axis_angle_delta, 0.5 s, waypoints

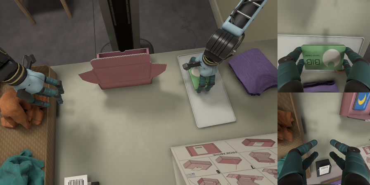R 482 -242 947, 17 26 -95, -4 97 25, 31, tips 18 -23 131, 19 24 131, -19 23 131, -19 -23 132. L 423 290 839, 0 0 -100, -100 -8 0, 103, tips 19 58 131, 19 -61 131, -19 -60 132, -19 59 132. Base. Camera 694 28 1507, -33 2 -94, 12 99 -2

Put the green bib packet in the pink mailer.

right position: 0.0 0.0 0.0; rotation: -0.01 -1.00 0.08 0.1; gripper: 3.1; thumb: 0.0 0.0 0.1; index: 0.0 0.0 0.0; middle: 0.0 0.0 0.0; ring: 0.0 0.0 0.0
left position: -2.7 -3.0 1.9; rotation: 0.00 0.00 -1.00 30.4; gripper: 8.9; thumb: 0.0 -0.5 0.1; index: 0.0 0.7 0.2; middle: 0.0 0.7 0.2; ring: 0.0 -0.6 0.1
base: 0.0 0.0 0.0
